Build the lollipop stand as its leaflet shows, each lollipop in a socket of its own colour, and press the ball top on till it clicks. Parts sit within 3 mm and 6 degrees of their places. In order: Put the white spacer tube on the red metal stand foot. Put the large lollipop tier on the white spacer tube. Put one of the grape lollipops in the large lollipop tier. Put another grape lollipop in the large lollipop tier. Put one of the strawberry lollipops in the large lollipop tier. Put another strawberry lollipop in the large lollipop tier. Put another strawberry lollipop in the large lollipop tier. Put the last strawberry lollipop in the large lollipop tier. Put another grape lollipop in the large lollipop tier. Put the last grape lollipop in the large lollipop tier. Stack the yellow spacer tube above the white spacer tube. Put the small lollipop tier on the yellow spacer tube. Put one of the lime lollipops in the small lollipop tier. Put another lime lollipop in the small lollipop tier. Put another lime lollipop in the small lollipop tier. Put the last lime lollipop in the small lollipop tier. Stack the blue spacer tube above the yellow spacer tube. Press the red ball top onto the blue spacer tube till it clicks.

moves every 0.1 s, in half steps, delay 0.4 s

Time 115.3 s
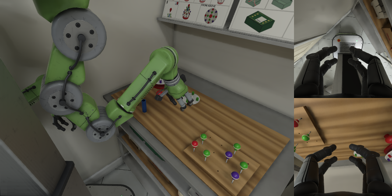C537 R532612385532592522448498585032t518476647i518524647m482524647r482476647e453598348 L394646393500600500600500494029t518523647i518478646m482478646r482522646e343588336

R523522429496506500500
R522526431496506500500
R518532437496506502500
R514538454
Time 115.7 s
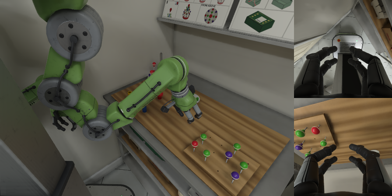C537 R537615370532593519452498588032t518476647i518524647m482524647r482476647e453598349 L394646393500600500600500494029t518523647i518478646m482478646r482523646e343588336

R509542473498504500500
R504538487
R500532496498502500500
R498520500
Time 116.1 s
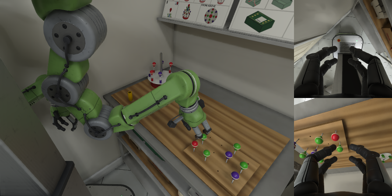C537 R542621355531594517456499590032t518476647i518524647m482524647r482476647e455599350 L394646393500600500600500494029t518523647i518478646m482478646r482523646e343588336

hold
hold
hold
hold
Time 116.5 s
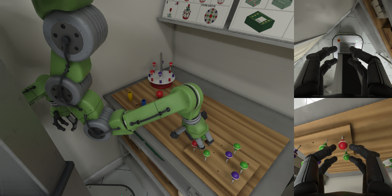C537 R544630351531594515457499590032t518476647i518524647m482524647r482476647e454600350 L394646393500600500600500494029t518523647i518478646m482478646r482523646e343588336

hold
hold
R498500502
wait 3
R500500498t500506500i500494500m500494500r500506500
Rt500511500m500489500r500511500
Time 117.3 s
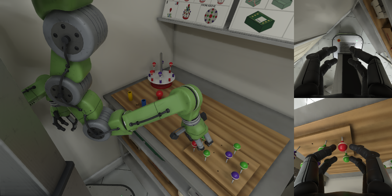C537 R543630352531594515457500590032t518476647i518524647m482524647r482476647e453601350 L394646393500600500600500494029t518523647i518478646m482478646r482523646e343588336

Rt500505500i500494500r500507500
Rt500505500i500494500m500495500r500505500
Rt500503499i500495498m500498499r500502499
Rt500507498i500492497m500496498r500506498
hold
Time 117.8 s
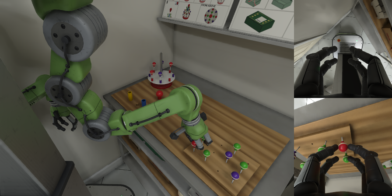C537 R543631351531594515457500590020t518483647i518520647m482516647r482484647e453601350 L394646393500600500600500494029t518523647i518478646m482478646r482522646e343588336

R500494500t500507497i500491497m500495498r500505498
R500476500t500507498
R498458500
R498448500
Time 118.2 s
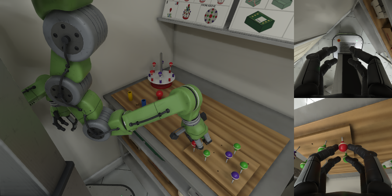C537 R543631351531594515457500590019t518483647i518518647m482512645r482487646e453601350 L394646393500600500600500494029t518523647i518478646m482478646r482523646e343588336

R499448506
R496452533
R494458561
R491468588
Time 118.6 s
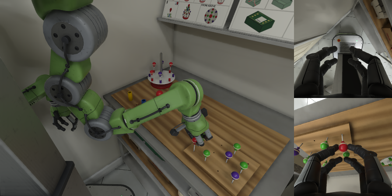C537 R543624351531594515457500590018t518484647i518518647m482509644r482491644e455600350 L394646393500600500600500494029t518523647i518478646m482478646r482523646e343588336

R490476602
R489482608
R489486608
R489490610
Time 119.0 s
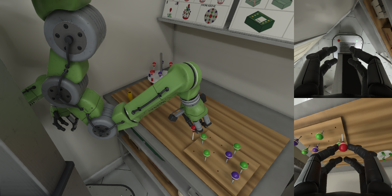C537 R543615361531594514458500591018t518484647i518518647m482509644r482491644e458597350 L394646393500600500600500494029t518523647i518478646m482478646r482522646e343588336

R489492610
R488490610
R488490610
R489490610
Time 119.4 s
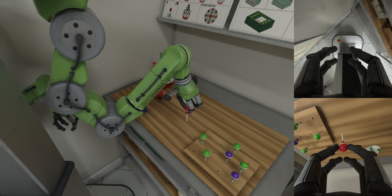C537 R540611384531594514458501591018t518484647i518518647m482509644r482491644e462597351 L394646393500600500600500494029t518523647i518478646m482478646r482522646e343588336

R489492610
R489492608
R489490608
R489490608
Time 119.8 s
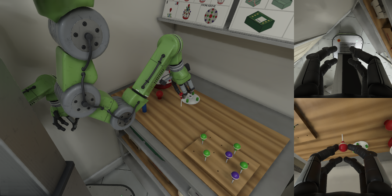C537 R538610408531594514458501591018t518484647i518518647m482509644r482491644e469596358 L394646393500600500600500494029t518523647i518478646m482478646r482523646e343588336

R488490610
R489490608
R489492608
R489494608
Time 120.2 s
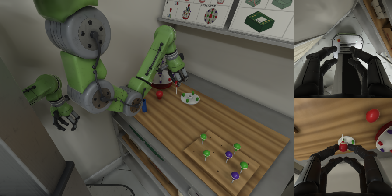C537 R536608432531594514458501591018t518484647i518518647m482509644r482491644e476593371 L394646393500600500600500494029t518523647i518478646m482478646r482522646e343588336

R491496606
R492502596
R492510580
R496520549
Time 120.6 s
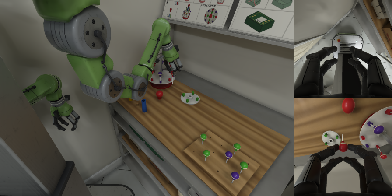C537 R533607456531594514458501591018t518484647i518518647m482509644r482491644e480587387 L394646393500600500600500494029t518523647i518478646m482478646r482523646e343588336

R498526520
R500518504
hold
hold
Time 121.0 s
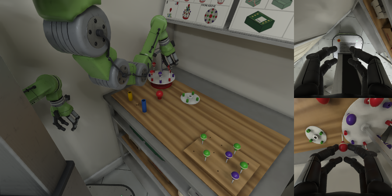C537 R531608475531594514458501591018t518484647i518518647m482509644r482491644e482580401 L394646393500600500600500494029t518523647i518478646m482478646r482523646e343588336

hold
hold
hold
hold
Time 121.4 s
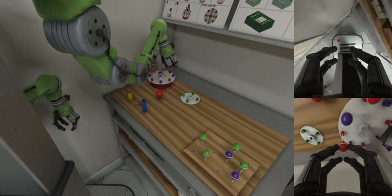C537 R531612477531594515457500590018t518484647i518518647m482509644r482491644e482581402 L394646393500600500600500494029t518523647i518478646m482478646r482523646e343588336

R500496496
hold
R498498496
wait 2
R500498498
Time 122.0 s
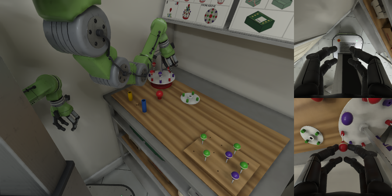C537 R531611477531594515457500590018t518484647i518518647m482509644r482491644e482581402 L394646393500600500600500494029t518523647i518478646m482478646r482523646e343588336

R502500502
R502502504
R502504502
R500506500
R500508498
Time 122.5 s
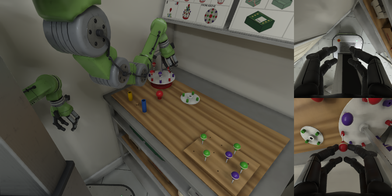C537 R531612476531594515457500590018t518484647i518518647m482509644r482491644e482581402 L394646393500600500600500494029t518523647i518478646m482478646r482522646e343588336

R498508498
R498510498
R500510498
R500508498500500502500
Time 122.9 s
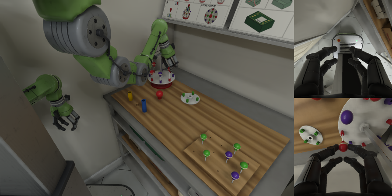C537 R532613477531594515457500590018t518484647i518518647m482509644r482491644e482581402 L394646393500600500600500494029t518523647i518478646m482478646r482523646e343588336

R500508498
R500508498
hold
R498500498
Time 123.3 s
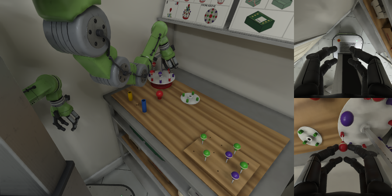C537 R532615477531594515457500590018t518484647i518518647m482509644r482491644e482581402 L394646393500600500600500494029t518523647i518478646m482478646r482523646e343588336

hold
hold
R500498498
hold
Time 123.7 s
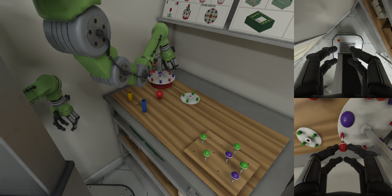C537 R532617477530594515457499590018t518484647i518518647m482509644r482491644e483582401 L394646393500600500600500494029t518523647i518478646m482478646r482523646e343588336

hold
Rt500507497i500492498
Rt500503499i500496499
Rt500499500i500500499
